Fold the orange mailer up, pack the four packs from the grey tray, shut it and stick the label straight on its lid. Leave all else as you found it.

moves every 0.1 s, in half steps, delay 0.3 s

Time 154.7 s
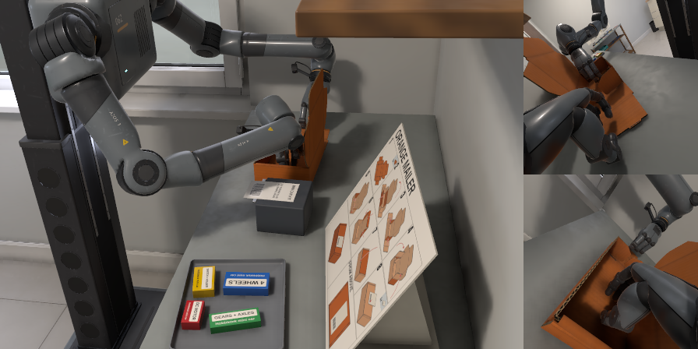C530 R506690586509599494526503597027t516525623i525568624m506569625r487540566e430646512 L525692647497599487526513596015t517476608i526432609m506456575r487460567e451632683

Ri502519501 Li500499500m500500501r500500499
Lm500500501r500500501
Lt500501500r500500501
hold
Ri502520501 L504504501
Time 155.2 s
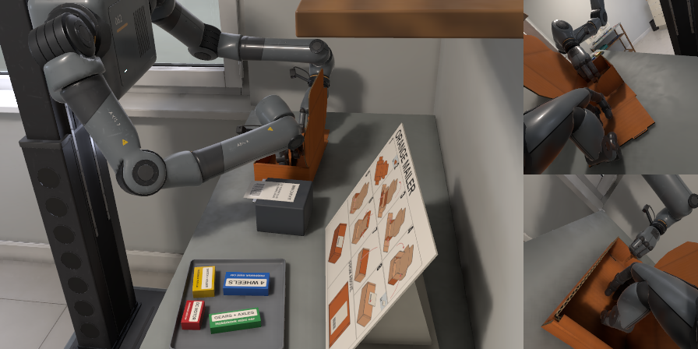C530 R506689586509599494526503597027t516525623i525568625m506569625r487540566e430646512 L524692644497599487526513596013t517474607i526433609m506456575r487460566e450633683

hold
L503504503
L503504503
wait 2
L503498503t499508502i500494500
L503494503t500511501i501492500
L506494505t500508500
L507498510
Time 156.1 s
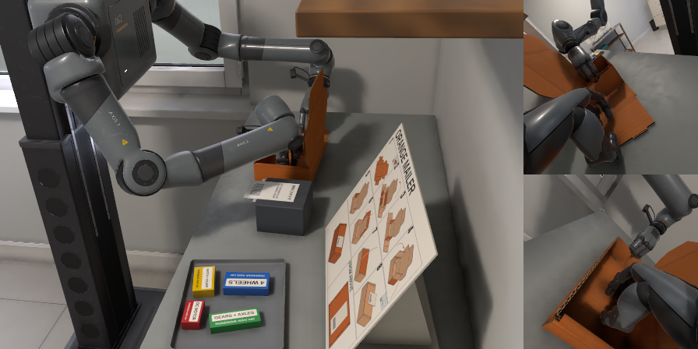C530 R506689585509599494526503596028t516525623i526569624m506569625r487540566e430646512 L524692644497599488526513596014t517475607i526432609m506456575r487460567e450633683

L509500517t500500499
L509502520
Ri502520502 L507514513
L503524503
L500522494
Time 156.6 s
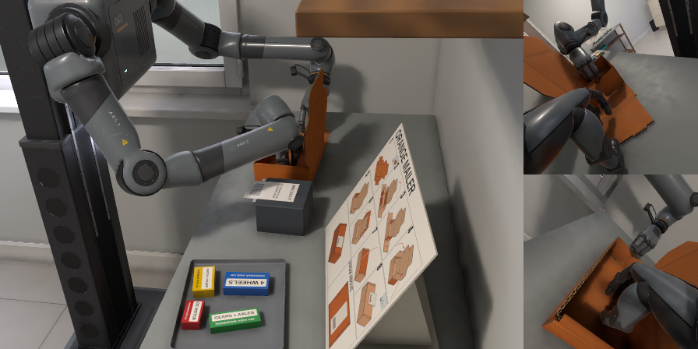C530 R506689585509599494526503596028t516525623i526569624m506569625r487540566e430646512 L525691647497599487526513596027t517484608i527424609m506456575r487460567e451632683

Ri502520501 L500514489
L500514486
L498514487
L497514489t499499500
L497512489492502503500
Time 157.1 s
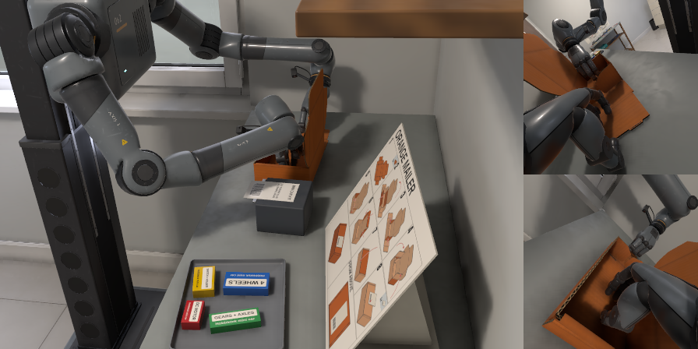C530 R506689585509599494526503596028t516525623i526569625m506569625r487540566e430646512 L525693646498599488526512596027t518484607i527424609m506456575r487460567e451633682

L498510490483502506500
Ri502521502 L500506492475502509500t500497500
R501522499 L500506492469502509500
L500506492469500509500
L498506490471500511500
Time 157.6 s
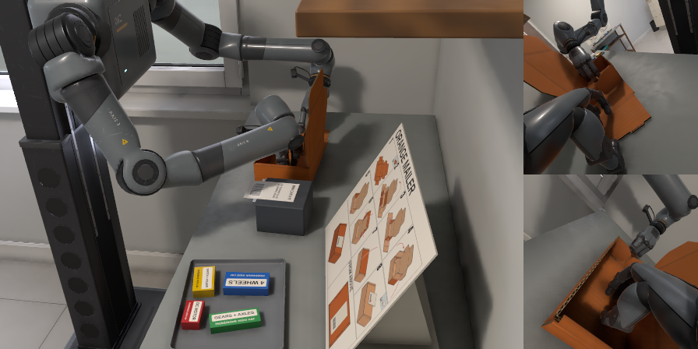C530 R506690586509599494526504596027t516525623i525568624m506569625r487540566e431646512 L525692646496598483526518595029t517485608i527424609m506456575r487460567e452633681

R500522500i502521502 L498506490473502508500t499496499
L498510487482502505500t500495499
hold
Lt500494498
Lt500493498
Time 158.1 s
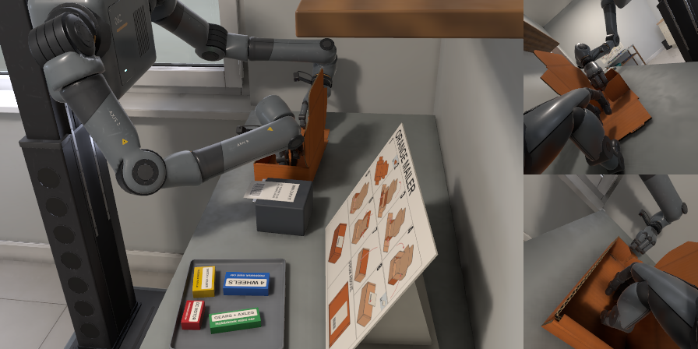C530 R506689586509599494526504596028t516525623i526569624m506569625r487540566e430646512 L525690646491592462524539589029t517486609i527424609m506456575r487460567e456632679

hold
L498514487
Lt500492497
L497508486490502505500
L498502484
L498494482490502505500t500493497
L497484477490502505500
R500522497i502522502 L497478477
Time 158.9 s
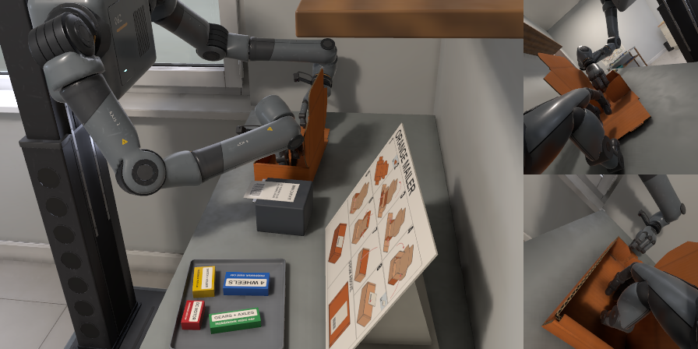C530 R506689586509599494526504596027t516525623i525568625m506569625r487540566e430646511 L525690647490591460524541588027t517484608i527424609m506456575r487460567e456632679

L495478473
Ri502522501 L493482469t501497499
Ri502523501 L492486465501500501500t501498500
L492492462510500498500t501499501
Ri502523501 L490498461517500497500t501500502
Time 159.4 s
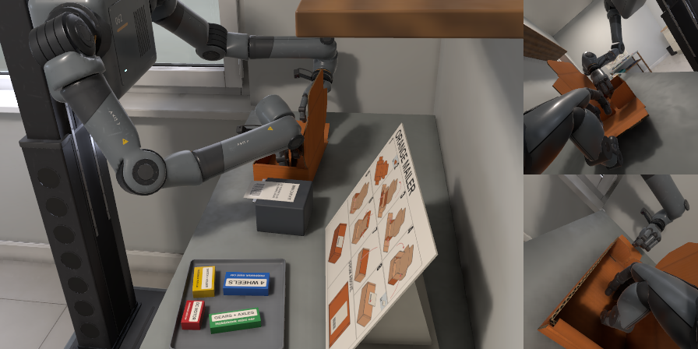C530 R506689586509599494526504597027t516525623i525568625m506569625r487540566e430646512 L525683644489590457524544587023t517480606i527424609m506456575r487460567e455632680

L490502461521500495500t500501502
L492508468522500494500i500502500
Ri502521500 L503508503525500494500t500500502m500500499r500500499
L512510539528500494500t500496501i500506499m500500497r500500497e501478523
L520528560518500495500t501488498i499512496
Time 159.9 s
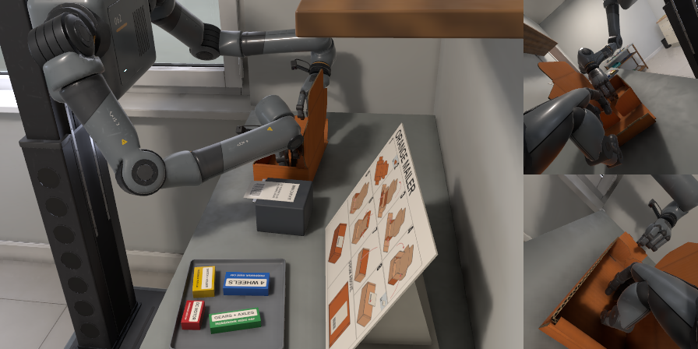C530 R506689585509599494526503596028t516525623i526570625m506569625r487540566e430646512 L523678637493596472526529592022t518479605i527424609m506456575r487460567e450633683

R502522504i502519501 L519550562t501485496i499514495m500500497r500500497
Ri501513501 L510562539t499503501i500500501m500500502r500500502
Ri500505501 L505558510t499505502i500499503m500500502r500500502
Ri500502501 L498538479t500501501i500503501m500500499r500499500
R498524493i500499501 L495518462t501490497i499512495m500500497r500500497
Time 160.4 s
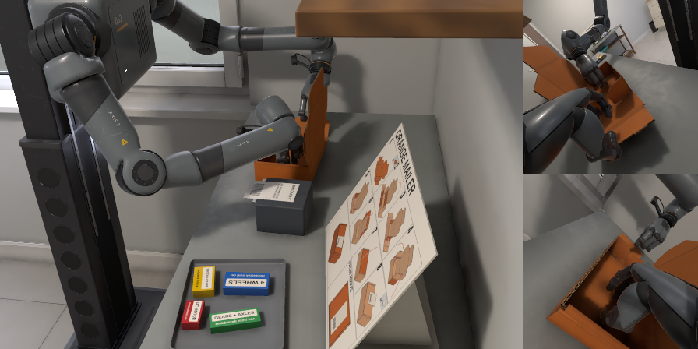C530 R506689586509599495526503596035t516525623i527583625m506569625r487540566e430646512 L526686649497599487526513596005t518468604i525437605m506456572r487460564e451630685

Ri500497501 L496508472t500501501i500498501m500500501r500500501
Ri499494500 Lt499505502
Ri499492500 L501502499t499509503i501491504
R498524493i499490499 Lt499507502
Ri499488499
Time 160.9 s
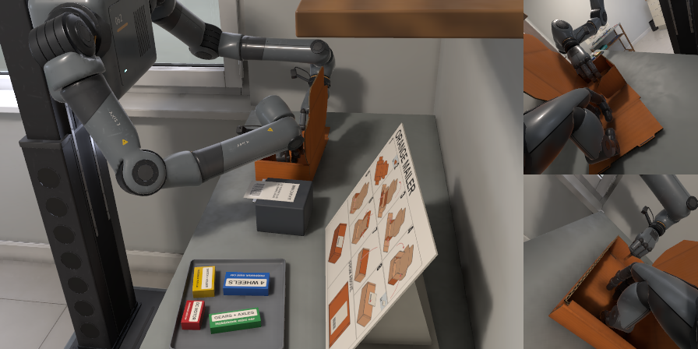C530 R506689586510599496526502597034t516525623i527582626m506569625r487540566e430646512 L525693644497599488526513596005t518469606i525439606m506456573r487460565e451633683

Ri499487498 L503500500t500508501i501497500
Ri499485498 L503486503t500512501i501493500
Ri499483497 L503470508t500511501
Ri499485497 L505466518499500501500t500506500
R498522487i499488498 L508472527496500502500t500498499
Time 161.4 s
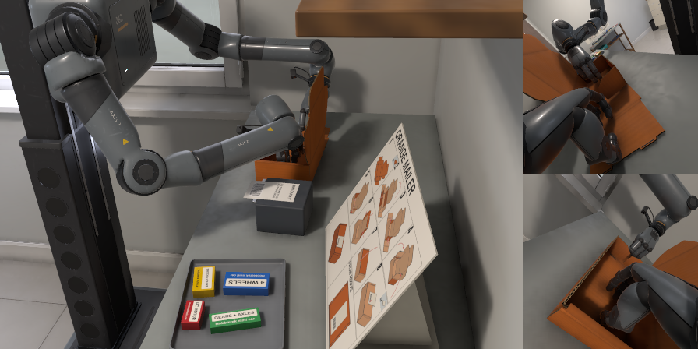C530 R506689587509599496526502596033t516525623i526578626m506569625r487540566e430646512 L525692644497599488526513596018t517479608i526431609m506456575r487460566e451632683

L511484532494500503500t500495499
Ri500497500 L511496532494500503500
R500518492i500499500 L508512524493500502500
R500518492i500501501 L506522514493500502500
Ri500502501 L503516506
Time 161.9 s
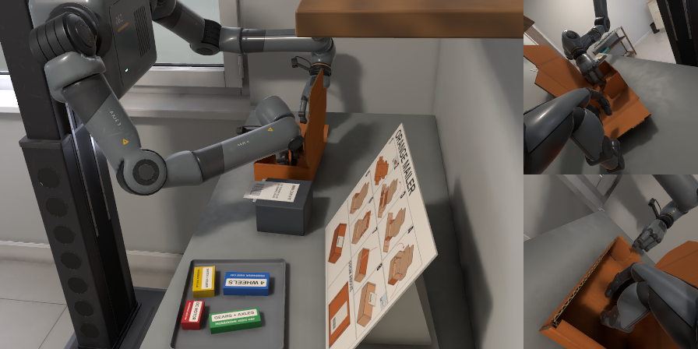C530 R506690587509599494526503596025t516525623i525563623m506569625r487540566e430646512 L526685650496599485526516595026t517483608i526426609m506456575r487460566e452629685

Ri500504502
Ri500505502
Ri501506502
Ri501507502
Ri501508503
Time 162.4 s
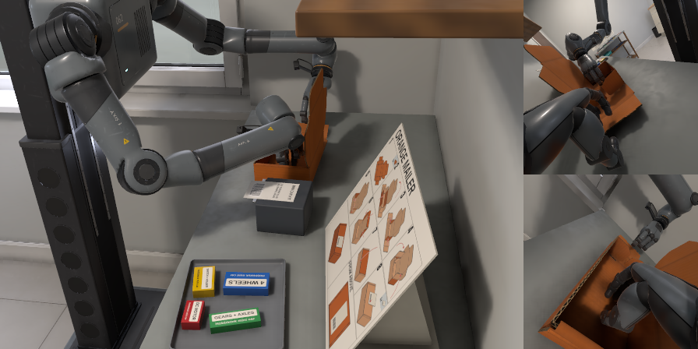C530 R506690587509599494526503596025t516525623i525563623m506569625r487540566e431646512 L527688653496598481526520595024t517482608i526426609m506456575r487460566e453630684

Ri501509503
Ri501510503 L501502499
Ri501511503
Ri501512502
Ri501513502
Ri501514502
Ri501514503 L501512493503500500500i500501500
Ri501515503 L500528483508498500500t501495499i500505498m500500499r500500499
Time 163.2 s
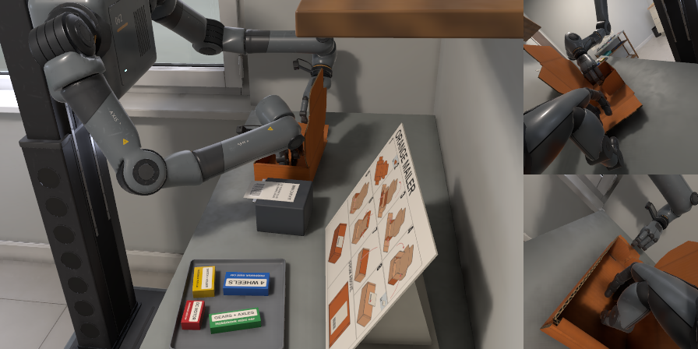C530 R506690586509599494526503596026t516525623i525565624m506569625r487540566e430646512 L527688653496598481526519595024t517482608i526426609m506456575r487460566e453630684

Ri501516503 L498532476511498500500t500499500i500502500m500500501r500500501
L496520475t500499500i500502500m500500501r500500501
Ri502517502 L497508477t500493499i499506499m500500498r500500499
Ri502518502 L495504479t501484496i499514495r500500497
L498502482t502476492i498521490m500500497
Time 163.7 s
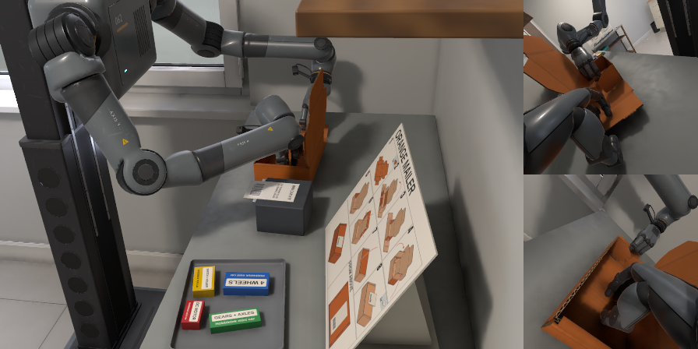C530 R506690586509599494526503596026t516525623i525566624m506569625r487540566e430646512 L526692648496599487525514596021t517480607i526429608m506456575r487460567e452632683

Ri502519502 L500502492t503479492i499518491m500500497r500500497
L503504500t502486495i499512496m500500497r500500497
Ri502519502 Lt501492498i500504503m500500497
Lt500497499i500499506m500500497r500500497
Lt500500499i500496506m500500497r500500497
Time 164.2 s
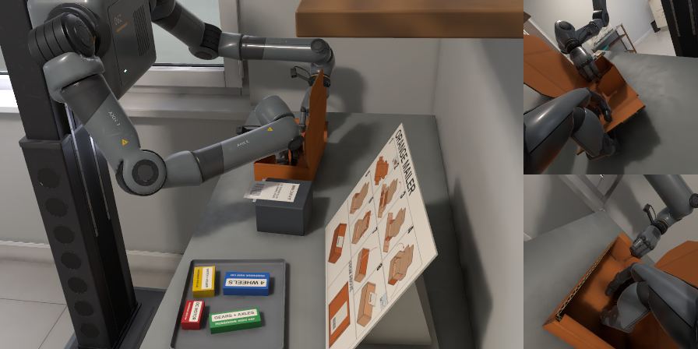C530 R506690585509599494526503596027t516525623i525567624m506569625r487540566e430646512 L525692644496599487525514596000t518466605i525443601m506456571r487460563e451633683

Ri502520502 Lt500501498i500494506m500500497
Lt500501498i501492506m500500497r500499497
Ri502521502 Lt500502499i501492506m500500497
L503504503i500496503m500500499r500499499
Ri502522502 L503492500497500500500t500499500i500502499m500500501r500500501
